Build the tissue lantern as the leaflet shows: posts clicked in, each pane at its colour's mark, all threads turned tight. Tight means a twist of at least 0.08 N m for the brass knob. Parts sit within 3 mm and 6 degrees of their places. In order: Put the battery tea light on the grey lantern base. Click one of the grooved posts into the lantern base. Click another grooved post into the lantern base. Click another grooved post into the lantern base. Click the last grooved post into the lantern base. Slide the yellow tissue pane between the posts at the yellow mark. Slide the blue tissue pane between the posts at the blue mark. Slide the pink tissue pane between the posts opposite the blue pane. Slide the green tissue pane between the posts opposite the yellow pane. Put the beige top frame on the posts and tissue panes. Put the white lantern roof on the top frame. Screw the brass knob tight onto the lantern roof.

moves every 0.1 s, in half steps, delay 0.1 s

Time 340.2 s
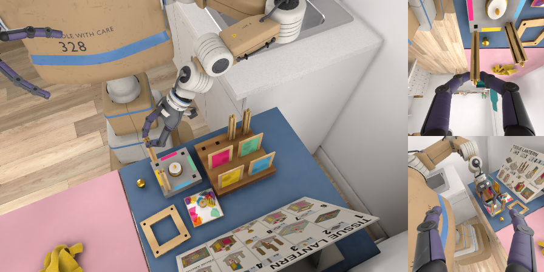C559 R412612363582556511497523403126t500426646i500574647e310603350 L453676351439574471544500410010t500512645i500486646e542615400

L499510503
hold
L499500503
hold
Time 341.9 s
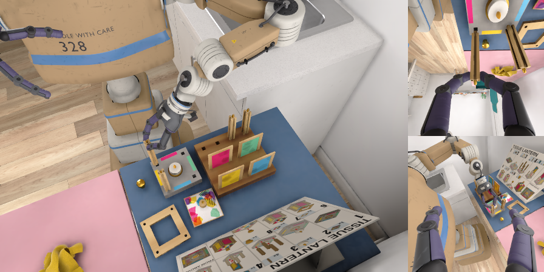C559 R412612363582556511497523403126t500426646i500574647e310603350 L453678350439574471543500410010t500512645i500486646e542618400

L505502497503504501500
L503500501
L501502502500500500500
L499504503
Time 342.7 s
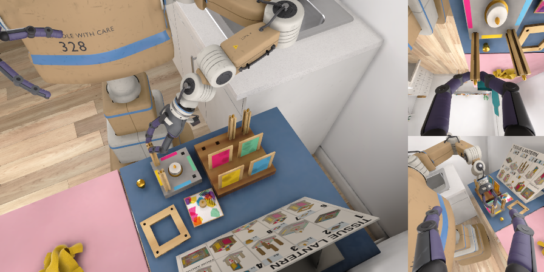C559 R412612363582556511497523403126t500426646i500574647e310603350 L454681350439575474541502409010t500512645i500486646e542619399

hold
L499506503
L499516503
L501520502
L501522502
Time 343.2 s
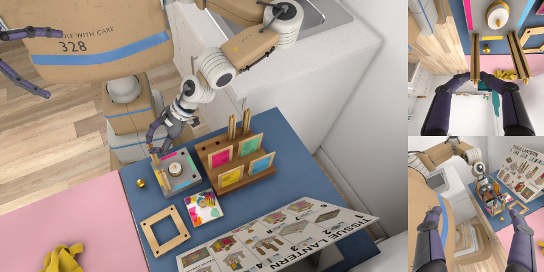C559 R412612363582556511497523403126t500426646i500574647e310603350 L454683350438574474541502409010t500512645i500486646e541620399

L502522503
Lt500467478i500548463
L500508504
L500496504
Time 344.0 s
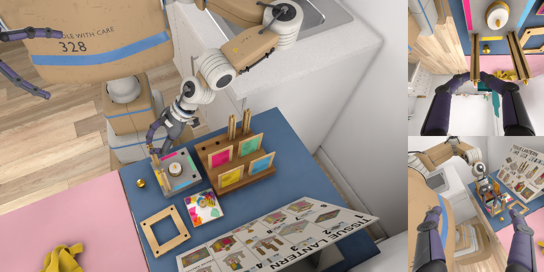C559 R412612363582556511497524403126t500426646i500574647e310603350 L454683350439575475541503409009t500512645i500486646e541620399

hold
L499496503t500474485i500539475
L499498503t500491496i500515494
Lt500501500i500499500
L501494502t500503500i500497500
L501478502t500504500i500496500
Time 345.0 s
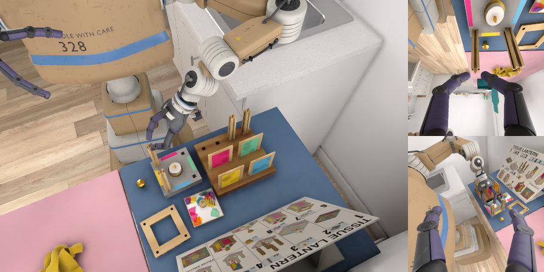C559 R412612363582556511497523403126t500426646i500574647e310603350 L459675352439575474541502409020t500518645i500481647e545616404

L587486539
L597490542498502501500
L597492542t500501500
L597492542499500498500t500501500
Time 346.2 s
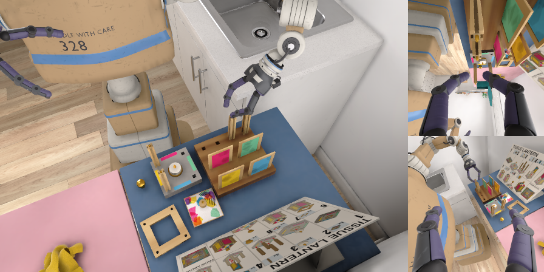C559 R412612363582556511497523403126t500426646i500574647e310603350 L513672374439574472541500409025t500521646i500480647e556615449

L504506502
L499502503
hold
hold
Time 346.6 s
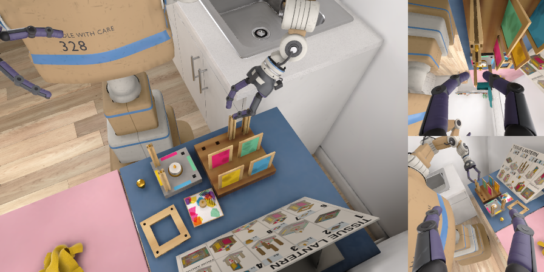C559 R412612363582556511497523403126t500426646i500574647e310603350 L514674374439574472541500409025t500521646i500480647e556616450

L498498501
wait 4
L496496500
hold
hold
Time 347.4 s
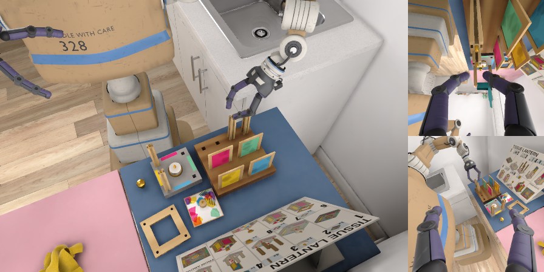C559 R412612363582556511497523403126t500426646i500574647e310603350 L514674374439574472541500409025t500521646i500480647e556616449

L497496502
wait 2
L501510502500502500500
L503524501
L502530499
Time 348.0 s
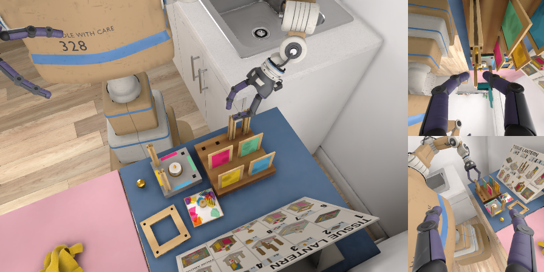C559 R412612363582556511497523403126t500426646i500574647e310603350 L514676374439574473540500408025t500521646i500480647e556616449

L500528500
L498522501
L498514501
hold
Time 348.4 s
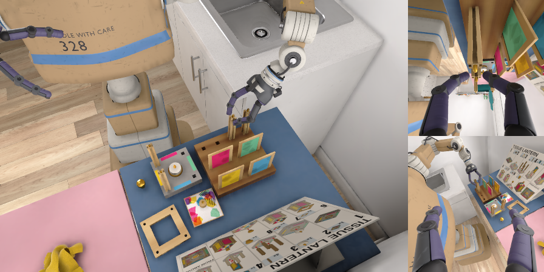C559 R412612363582556511497523403126t500426646i500574647e310603350 L514682374438574473540500408025t500521646i500480647e556617448

L497498502502500499500
hold
Lt500495500i500505500
hold
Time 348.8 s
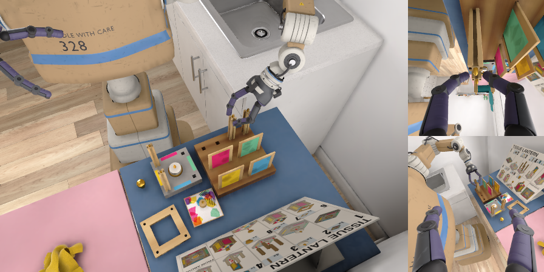C559 R412612363582556511497523403126t500426646i500574647e310603350 L514682374439575474540501408024t500521646i500480647e556617447

Li500505500
Lt500495500i500505500
L498498501t500495500i500505500
Lt500488495i500518492
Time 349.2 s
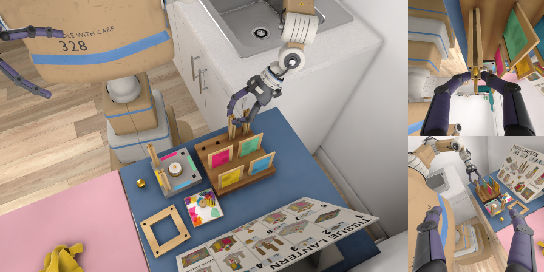C559 R412612363582556511497523403126t500426646i500574647e310603350 L514682374439575474540501408015t500516646i500484647e556617447

Lt500478488i500534480
Lt500470480i500544467
Lt500470481i500544468
Lt500469481i500545467
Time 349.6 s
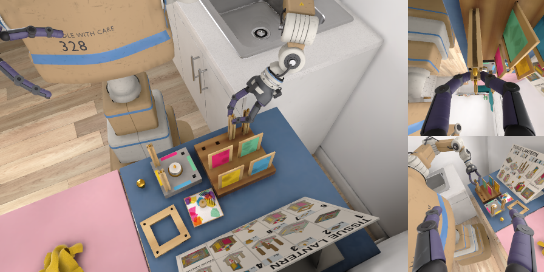C559 R412612363582556511497523403126t500426646i500574647e310603350 L514682374439575474540501408010t500513645i500486646e556617447

hold
hold
L498476501
L497454502
L491432497
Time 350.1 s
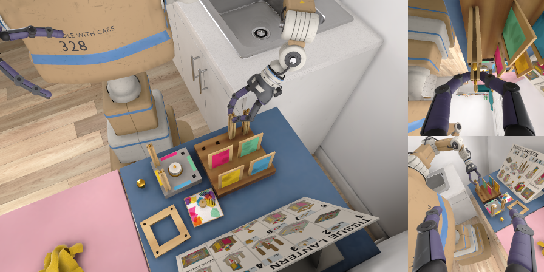C559 R412612363582557511497523403126t500426646i500574647e310603350 L514679374439574474540501408010t500513645i500486646e556617448

L482416488
L468416469500500500500t500468479i500548463
L451426451e499472443
L438446438498498501500
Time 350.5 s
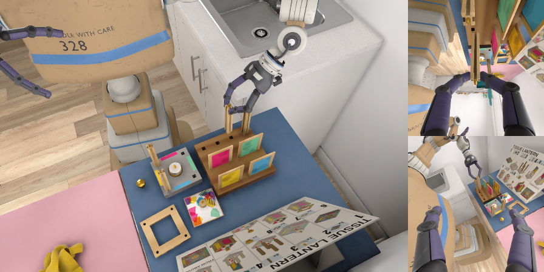C559 R412612363582557511497523403126t500426646i500574647e310603350 L510663369439575473541500409010t500512645i500486646e556614445

L434462431
L430470429498496501500
L431476430
L432490432
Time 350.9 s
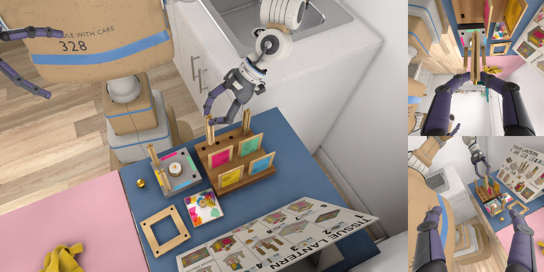C559 R412612363582557511497523403126t500426646i500574647e310603350 L496655354439574472542500409010t500512645i500486646e554608429

L438508438498496501500
L455536456
L472562471
L488576489
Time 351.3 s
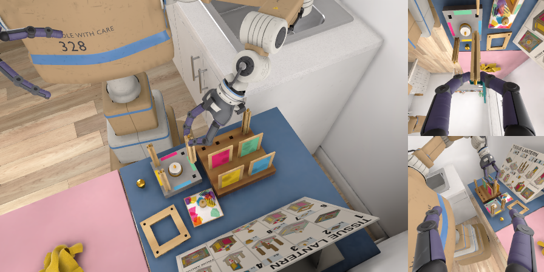C559 R412612363582556511497523403126t500426646i500574647e310603350 L484660341439574471543500410010t500512645i500486646e549608413

L497576499
L502562503
L502544503
L499526503
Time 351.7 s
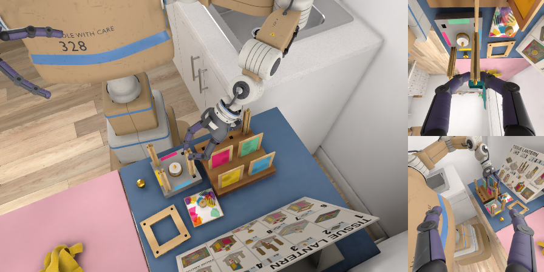C559 R412612363582556511497523403126t500426646i500574647e310603350 L483675340439574471544500410010t500512645i500486646e549616411

L499512503
L499502503
L499500503
hold
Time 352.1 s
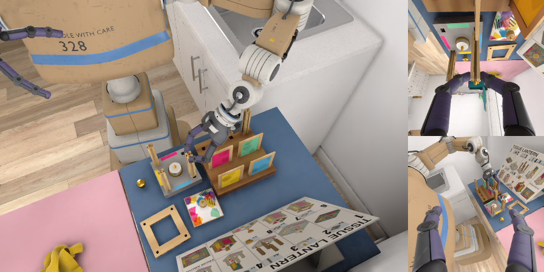C559 R412612363582556511497523403126t500426646i500574647e310603350 L483678340439574470544500410010t500512645i500486646e549618411

hold
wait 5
L503498501502502499500
L504500500504504500500
L505502497506504501500
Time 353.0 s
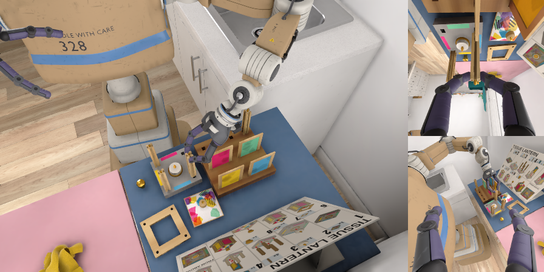C559 R412612363582556511497523403126t500426646i500574647e310603350 L483678340439574471543500410010t500512645i500486646e549618411

L503502498504504500500
L502500499
hold
L499500503500500500500
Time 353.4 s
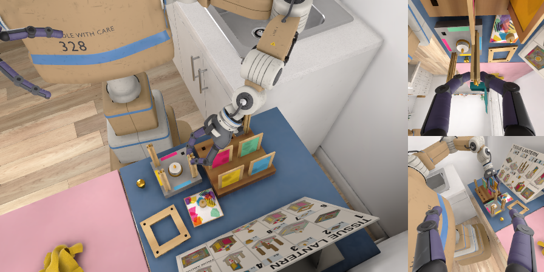C559 R412612363582556511497523403126t500426646i500574647e310603350 L484679339439575475541503409010t500512645i500486646e547617409

L499504503
L499508503
L498508501
L499508503
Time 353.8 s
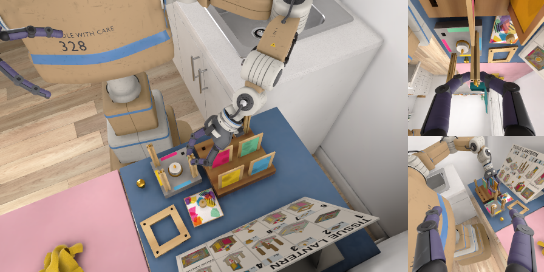C559 R412612363582556511497523403126t500426646i500574647e310603350 L484680339438575475541503409010t500512644i500486646e547618409

hold
hold
L500502504
L500498504t500469481
L499494503
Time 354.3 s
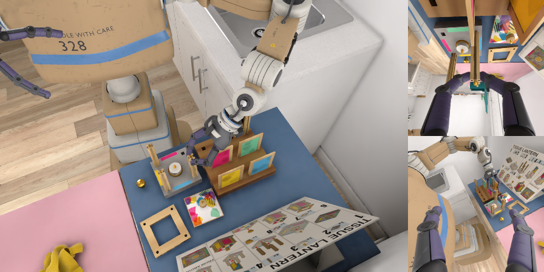C559 R412612363582556511497523403126t500426646i500574647e310603350 L484680339438575475541503409010t500512644i500486646e547618408

L497490502e498490497
L497490502
hold
L499494503
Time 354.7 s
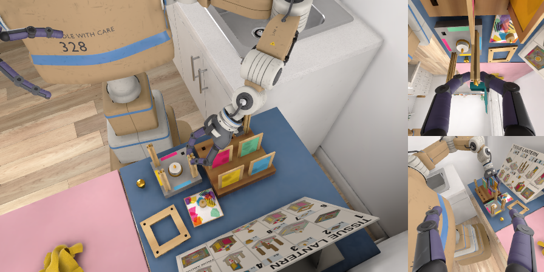C559 R412612363582556511497523403126t500426646i500574647e310603350 L484679339439575475541503409010t500512644i500486646e547616408

hold
hold
hold
L497500502
L497502502499500503500
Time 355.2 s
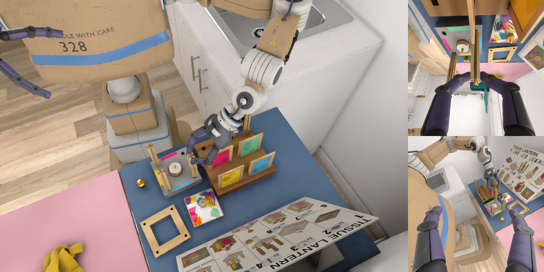C559 R412612363582556511497523403126t500426646i500574647e310603350 L484679339439575475541503409010t500512644i500486646e547616409

L498504504
L499504503
L499506503
L499508503
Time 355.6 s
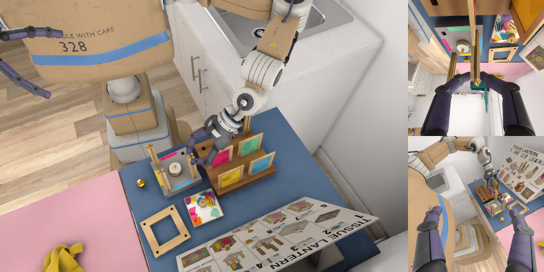C559 R412612363582556511497523403126t500426646i500574647e310603350 L484680339438574475541503409010t500512644i500486646e548617409

hold
hold
hold
L498506501
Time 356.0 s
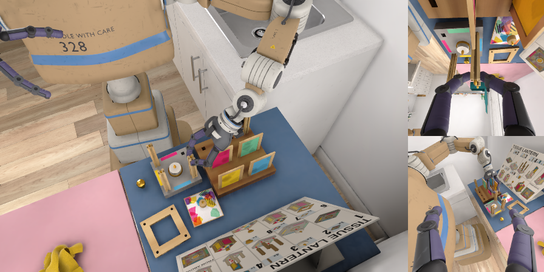C559 R412612363582556511497523403126t500426646i500574647e310603350 L484681340438574475541503409010t500512644i500486646e548618409

L498514501
L498520501
L499520503
L500522504
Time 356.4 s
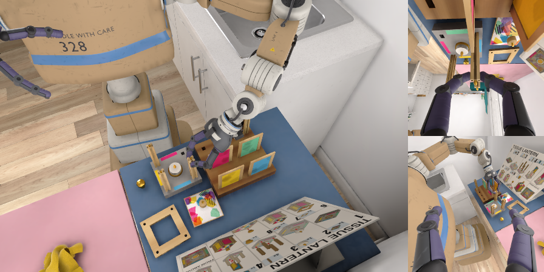C559 R412612363582556511497523403126t500426646i500574647e310603350 L484683339437574474541503409010t500512644i500486646e547619408

L500518504t500468479i500548464
L500506504
L500496504
L498492504
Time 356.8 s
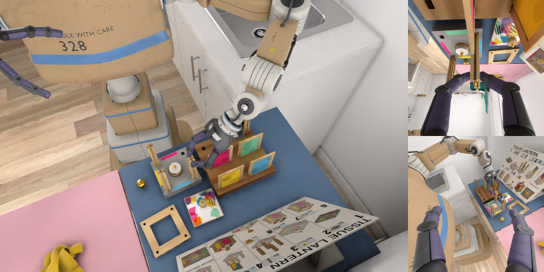C559 R412612363582556511497523403126t500426646i500574647e310603350 L484683339437574474541503409009t500512644i500486646e547619408

hold
L499492503t500470481i500545467
Lt500469481i500546466
Lt500468479i500548463
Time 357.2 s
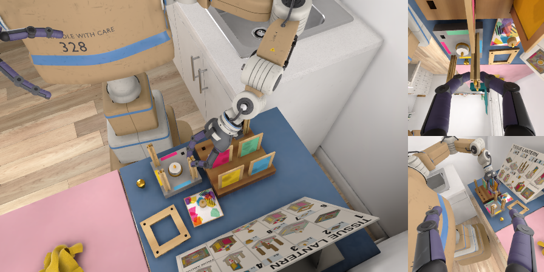C559 R412612363582556511497523403126t500426646i500574647e310603350 L484683339438574475541504409010t500512644i500486646e547619408

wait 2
L499496503t500482492i500528486
L499498503t500500501i500501500
Lt500502500i500498500
L498494501t500504500i500496500
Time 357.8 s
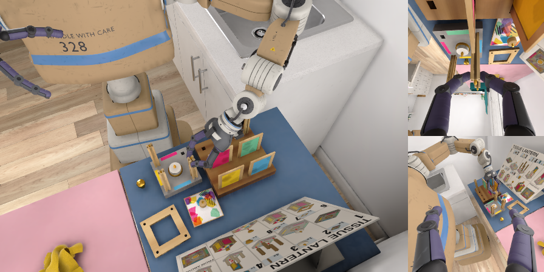C559 R412612363582556511497523403126t500426646i500574647e310603350 L484683339438574475541503409013t500514646i500485647e547619409

L498480501t500503499
L500462504
L510456515
L524460530t500502501i500499500
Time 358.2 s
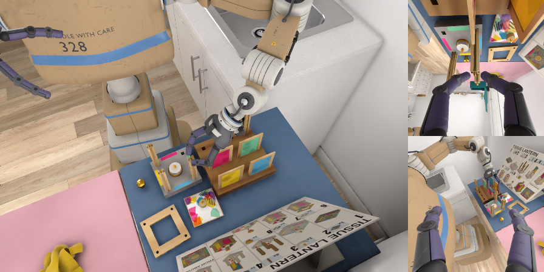C559 R412612363582556511497523403126t500426646i500574647e310603350 L485678340438574475541503409019t500517645i500482647e548617409

L544472546t500503501i500498500
L558484560499502498500
L566490569
L567492571498502501500t500501500
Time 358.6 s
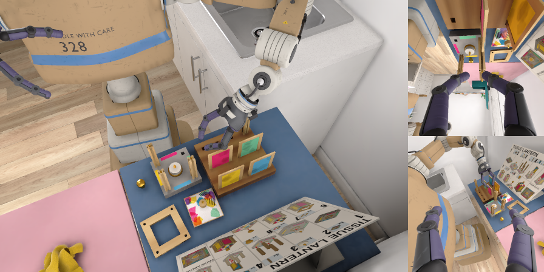C559 R412612363582556511497523403126t500426646i500574647e310603350 L495673350438574474541502409023t500520646i500480647e552615420

L567492571
L567492571499500498500
L566492569499500498500
L566492569
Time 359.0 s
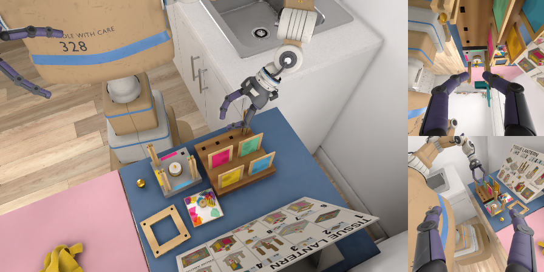C559 R412612363582556511497523403126t500426646i500574647e310603350 L511672365438574473541501409024t500520646i500480647e556615438

L561492565
L553494556499502498500
L532504534
L514512515
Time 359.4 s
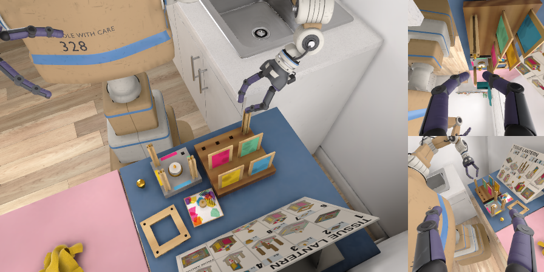C559 R412612363582556511497523403126t500426646i500574647e310603350 L524671378439574472540499409024t500520646i500480647e556615451

L504512507
L500506504
L499502503
L499500503
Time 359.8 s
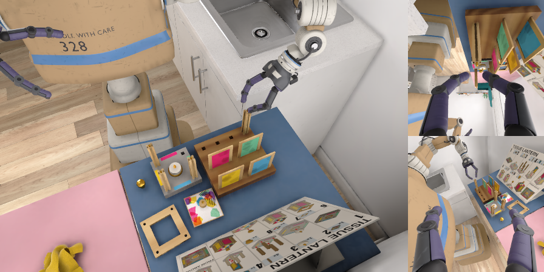C559 R412612363582556511497524403126t500426646i500574647e310603350 L525673379438574473540500408024t500520646i500480647e555616452

hold
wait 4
L496496500
hold
hold
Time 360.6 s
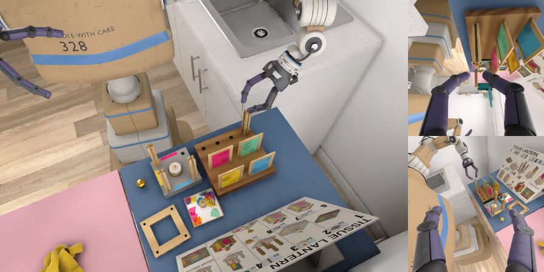C559 R412612363582556511497523403126t500426646i500574647e310603350 L525674379439574473540500408024t500520646i500480647e556616452

hold
L500510500
L502524499502498499500
L500528500
L498528501
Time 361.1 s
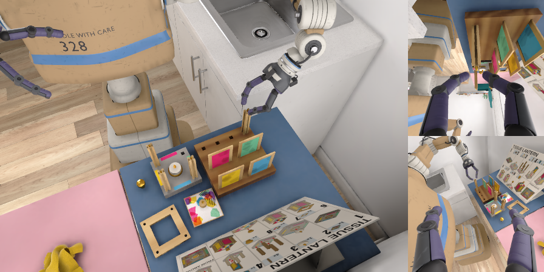C559 R412612363582556511497523403126t500426646i500574647e310603350 L525676379439574473540500408024t500520646i500480647e556616452

L498522501
L498514501
L498506501
hold
